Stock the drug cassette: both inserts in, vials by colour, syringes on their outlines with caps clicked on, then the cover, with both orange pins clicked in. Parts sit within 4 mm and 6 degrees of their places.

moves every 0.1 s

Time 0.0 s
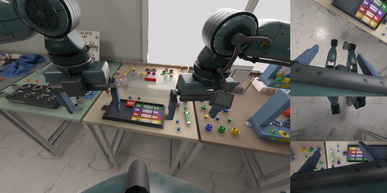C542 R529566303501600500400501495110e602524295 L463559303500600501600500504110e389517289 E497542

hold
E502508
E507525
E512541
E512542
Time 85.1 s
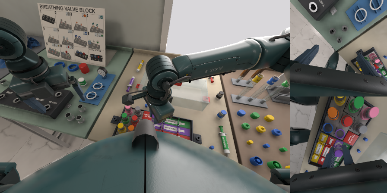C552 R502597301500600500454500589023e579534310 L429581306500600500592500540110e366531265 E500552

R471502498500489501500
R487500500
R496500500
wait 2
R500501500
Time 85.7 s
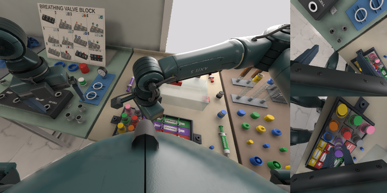C552 R497597301500600500449500586023e571535313 L429581306500600500592500540110e366531265 E500552

R499503500
R498505500
R499506500
R500506500
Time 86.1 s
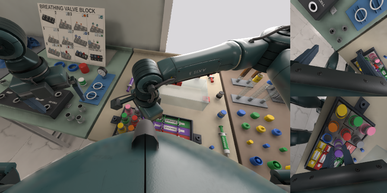C552 R496599301500600500449500586023e570536313 L429581306500600500592500540110e366531265 E500552

R500505500
R500505500
R500506500
R500506500
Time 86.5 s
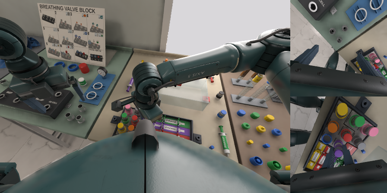C552 R496602301500600500449500586023e570537313 L429581306500600500592500540110e366531265 E500552

R500506500500499499500
R500505500
R500505500
R500504500
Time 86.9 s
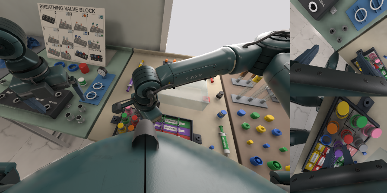C552 R496603301500600500448500585023e570538313 L429581306500600500592500540110e366531265 E500552

hold
hold
R500501500500500500510
R500501500500500500507
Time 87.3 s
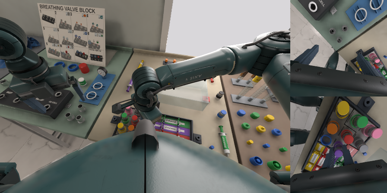C552 R496604301501600500448500585027e569539313 L429581306500600500592500540110e366531265 E500552

hold
hold
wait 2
R500487500
R502473501500501501513
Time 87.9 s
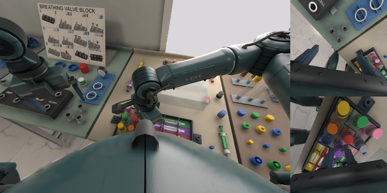C552 R496603301501600500448500585030e569538313 L429581306500600500592500540110e366531265 E500552

R513460502500505500500
R527457504500510500500
R544473506500517500500
R558492508500523500500
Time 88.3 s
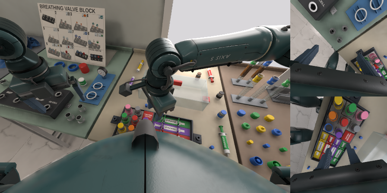C552 R507587302500600500461500592043e582530309 L430581306500600500592500540110e366531265 E500552

R565505509500525499500
R566508509500525499500e562503458
R565509508500524500500e557502451
R567509508500525500500
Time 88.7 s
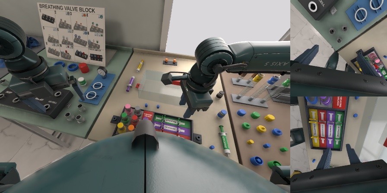C552 R534589306500600501496499600043e608530291 L429580306500600500592500540110e366531265 E500552

R566508508499525499500
R567508509499525499500
R565509508500524499500
R561508507500523499500
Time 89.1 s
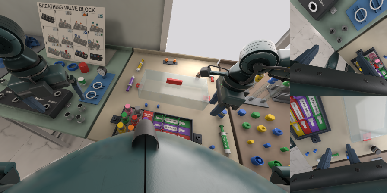C552 R562593309499600500532500595043e624534267 L429580306500600500592500540110e366531265 E500552

R547506506500518499500
R533504504500512499500
R516502502500506499500
hold
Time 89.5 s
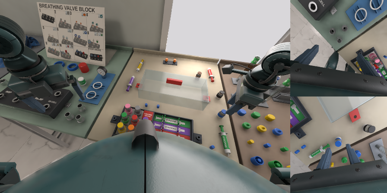C552 R577594311500600500550500587043e628535256 L429580306500600500592500540110e366531265 E500552

R500500501
hold
R499501500500500500493
R497507501
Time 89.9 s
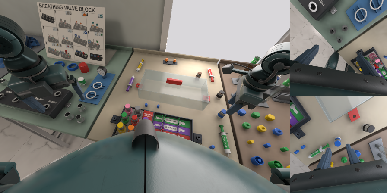C552 R577595311500600500550500587038e628535257 L429580306500600500592500540110e366531265 E500552

R495515502
R496522501e499500507
R498524500
R500521500
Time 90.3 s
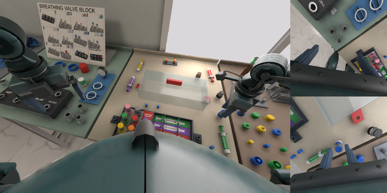C552 R575602311500600500550500586036e627536259 L429580306500600500592500540110e366531265 E500552

R500517500
R500509500
hold
hold
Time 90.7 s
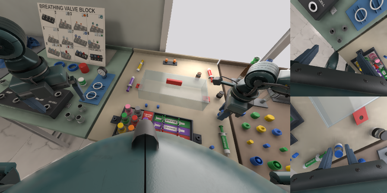C552 R575608312500600500550500586036e627538260 L429581306500600500592500540110e366531265 E500552

R500499500500500500483
hold
R500500500
hold
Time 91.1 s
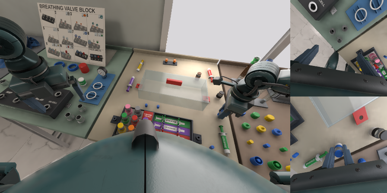C552 R575608312500600500550500586023e627537260 L429581306500600500592500540110e366531265 E500552

hold
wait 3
R498490500500499500500
R494479499500498500500
R479474495500492500500
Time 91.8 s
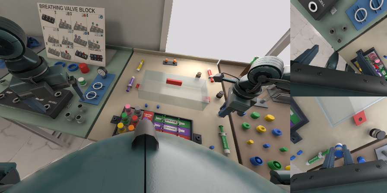C552 R573602311500600500548500588023e627537260 L429581306500600500592500540110e366531265 E500552

R461475491500486500500
R448481487500481500500
R443486486500479500500e479493544
R442489485500478501500e474492547
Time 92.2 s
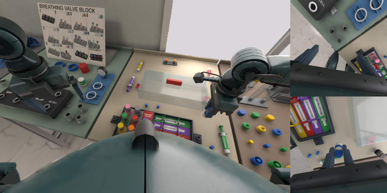C552 R552594306501600501522499598023e622534273 L429580306500600500592500540110e366531265 E500552

R441490485500478501500e467492550
R441490485500478501500
R441490485499478501500
R441490484499478501500
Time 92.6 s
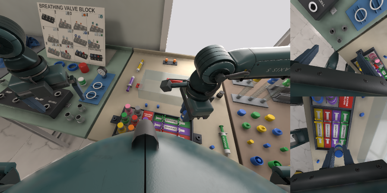C552 R527590299500600500489500599023e605531295 L429580306500600500592500540110e366531265 E500552

R441490484500478501500
R442490485500478501500
R443493485500478500500e435491528
R449506487500481500500
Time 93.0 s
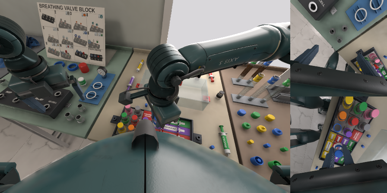C552 R503587293501600500458500591023e579528310 L429580306500600500592500540110e366531265 E500552

R459521489500485501500
R476526493500491501500
R491523497500496501500
R499513499
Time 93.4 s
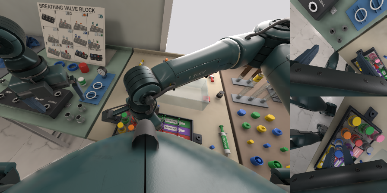C552 R494597290500600500448500585023e565533314 L429580306500600500592500540110e366531265 E500552

R500505500
hold
hold
hold
R500502500
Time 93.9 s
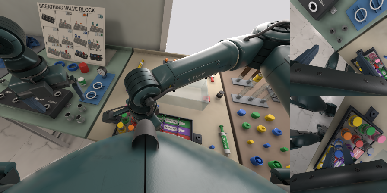C552 R494597290500600500448500585023e565534314 L429580306500600500592500540110e366531265 E500552

R500504501
R499506501
R500506500
R500505499
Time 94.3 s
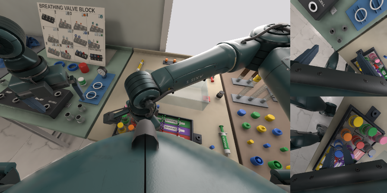C552 R494599291500600500448500585023e565535314 L429580306500600500592500540110e366531265 E500552

R500505500
R500506500
R500506500
R500506500
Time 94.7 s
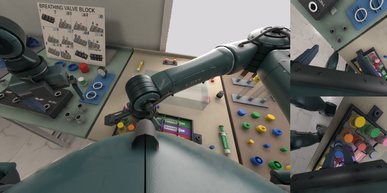C552 R494602291500600500448500585023e565537314 L429580306500600500592500540110e366531265 E500552

R500505500
R500505500
R500505500
hold
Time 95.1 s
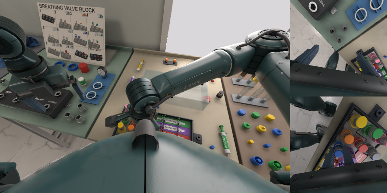C552 R494604291500600500448500585023e565538314 L429580306500600500592500540110e366531265 E500552

hold
R500502500500500500510
R500501500500500500506
hold
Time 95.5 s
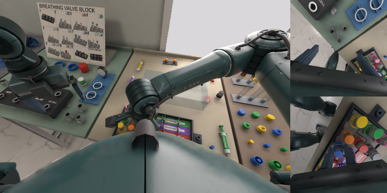C552 R494604291500600500448500585029e564538314 L429580306500600500592500540110e366531265 E500552

hold
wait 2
R500488500
R502475502500501500503 L502500501500501500460
R512467512500508500500 L511503503500503500460
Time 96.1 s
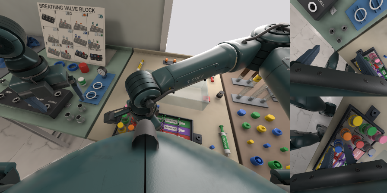C552 R495597291500600500449500586032e565535314 L430580306500600500592500539101e366531266 E500552

R524468523500517500500 L524506507500506500460
R537479535500525500500 L540510512500511500460
R545493541500530500500 L551513515500515500460
R549500545500533499500 L558515517500517500460e540500556
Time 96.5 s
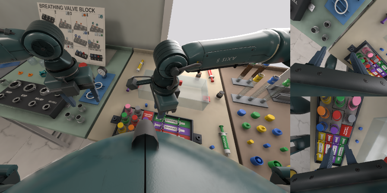C552 R511590306500600500485500599032e583531308 L448585311499600500597501523065e375530282 E500552

R548501544500532499500 L560515517500517500460e547500553
R548500544500532499500 L560516518500517499468e550502547
R549501544500533500500 L560516518500517499500
R549501544500533500500 L560515518501517499500
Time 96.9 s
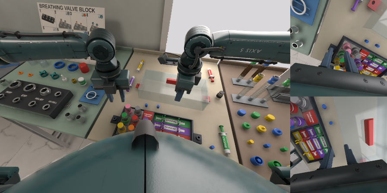C552 R531590325500600500533500594032e600531299 L473592318499600499600501498029e396532302 E500552

R549500544500532499500 L559515517501517499500
R549500544501532499500e515499487 L557517517500516499500
R548501543501532499500e510498491 L550520515500514499500
R548501543501533499500e505498495 L533522510501509499500
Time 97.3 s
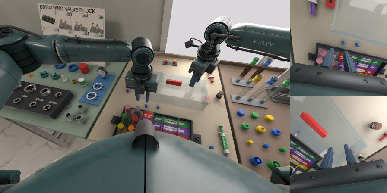C552 R551591343500600500573500568032e606532293 L496600324500600500597500476028e419537313 E500552

R548500543500532499500 L514522505501505500500
R548499544501532500500 L503514503
R548500544501533499500
R548500544501533499500
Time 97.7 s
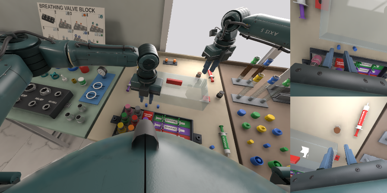C552 R572590362500600499596500526032e605532294 L498604325500600500596500473028e424540314 E500552

R545502543501531499500
R541514538501528499500
R534526532501523499500
R520530519501514499500
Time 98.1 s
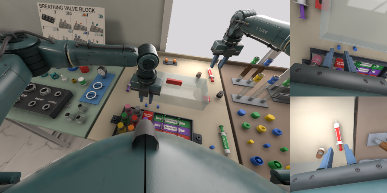C552 R587595375500600499600500491032e597536301 L498604325500600500596500474028e424540313 E500552

R507526508
R500515502
hold
R499501501500500500500
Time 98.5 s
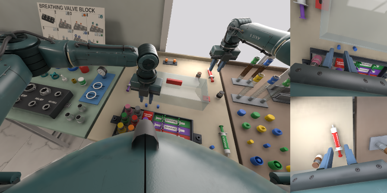C552 R589602377500600500599500486032e594539303 L498604325500600500596500474028e424540313 E500552

hold
R499500500
hold
hold
R499505501 L500505500
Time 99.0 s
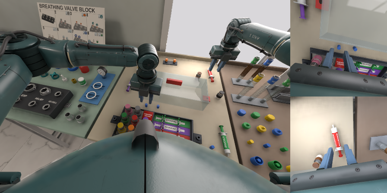C552 R589602378500600500599500486032e594539303 L498604325500600500596500474028e424540314 E500552

R499511501500499500496 L501511500500500500495
R499516501 L501516500
R499518501 L501518501
R499515501 L500515501
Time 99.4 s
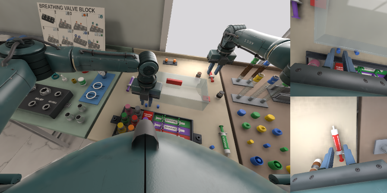C552 R588609378500600500599500487028e592542304 L498611326500600500596500474023e424543313 E500552

R500511500 L500511500e501502500
R500505500 L500506500500499499500
hold
hold
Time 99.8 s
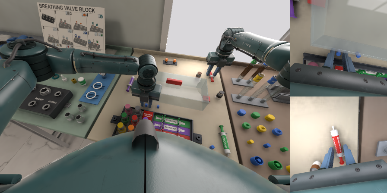C552 R588611378500600500599500487028e591544304 L498613326501600500597500474023e424544313 E500552

R500500500500500500472 L500500500500500500477
hold
hold
hold
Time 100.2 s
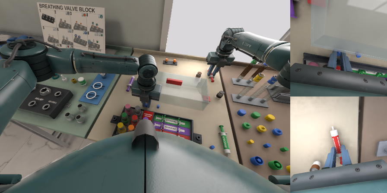C552 R588611378500600500599500487016e591544304 L498613326501600500597500474011e425544313 E500552

hold
hold
R499488500 L500490500500500499500
R497474498501498501500 L501478501499499497500
R489459493504492504500 L504462502498496489500
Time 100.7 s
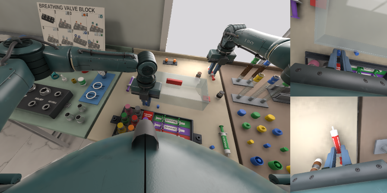C552 R587606378500600500599500488015e593541303 L498608326503600500597497475011e423542313 E500552

R479453486506484506500 L507452503498494481500
R467459478510476509500 L509446504497493476500
R457471470512469512500 L509445505497492475500e468495489
R451483464514463514500 L509444505497492475500e469494488
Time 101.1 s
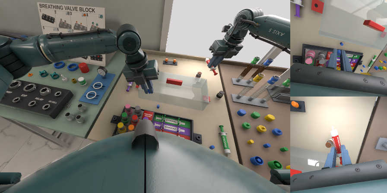C552 R578591371489599511599509515015e608535292 L501590327529596497594471483011e410539310 E500552

R446487461516460515500e528504468 L510441506497491473500
R444490458516458516500 L511442506496491473500
R443489457516458516500 L512447506497492475500
R443490456517458516500 L514470504498495483500
